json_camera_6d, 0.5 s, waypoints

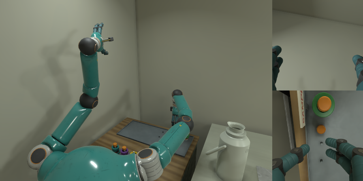R 297 249 1241, 5 95 32, -49 30 -82, 29, tips 0 -23 145, 12 22 146, -12 23 146. L -177 -274 895, 8 -40 91, 17 91 39, 126, tips 0 75 145, 12 -74 147, -12 -74 147. Base. Camera 756, -5 -94 -33
{"right": {"position": [0.297, 0.249, 1.241], "rotation": [0.872, 0.119, -0.475, -0.487, 0.304, -0.819], "gripper": 0.029, "thumb": [0.000, -0.023, 0.145], "index": [0.012, 0.022, 0.146], "middle": [-0.012, 0.023, 0.146]}, "left": {"position": [-0.177, -0.274, 0.895], "rotation": [0.981, -0.127, -0.145, 0.174, 0.906, 0.386], "gripper": 0.126, "thumb": [0.000, 0.075, 0.145], "index": [0.012, -0.074, 0.147], "middle": [-0.012, -0.074, 0.147]}, "base": [0.000, 0.000, 0.000]}

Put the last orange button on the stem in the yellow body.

{"right": {"position": [0.294, 0.239, 1.244], "rotation": [0.870, 0.114, -0.479, -0.490, 0.306, -0.817], "gripper": 0.031, "thumb": [0.000, -0.024, 0.145], "index": [0.012, 0.024, 0.146], "middle": [-0.012, 0.024, 0.146]}, "left": {"position": [-0.176, -0.274, 0.895], "rotation": [0.981, -0.130, -0.146, 0.178, 0.906, 0.385], "gripper": 0.126, "thumb": [0.000, 0.075, 0.145], "index": [0.012, -0.074, 0.147], "middle": [-0.012, -0.074, 0.147]}, "base": [0.000, 0.000, 0.000]}
